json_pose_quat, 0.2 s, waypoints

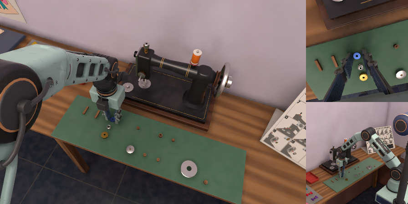R 583 44 29, 0 1 -100, -2 -100 -1, 28. Base. Camera 244 -183 750, 53 12 -84, 31 -95 6
{"arm": {"position": [0.583, 0.044, 0.029], "rotation": [0.003, -1.000, 0.009, 0.001], "gripper": 0.028}, "base": [0.000, 0.000, 0.000]}

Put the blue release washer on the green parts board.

{"arm": {"position": [0.584, 0.042, 0.037], "rotation": [0.000, -1.000, 0.009, -0.017]}}
